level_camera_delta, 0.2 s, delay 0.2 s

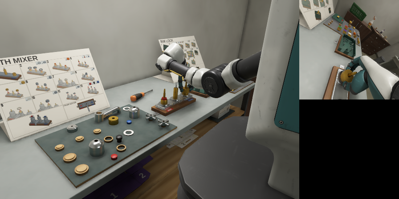R 194 366 999, 0 100 -1, 86 1 51, 33, tips 15 23 124, 24 71 125, 6 70 125, -10 42 57, -21 41 52. Base. Camera 434, 1 39 92, 100 -2 0

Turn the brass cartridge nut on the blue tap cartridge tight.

R501500500501509499485t502513497i499495499m500494498r500501499l501500500 B500500500
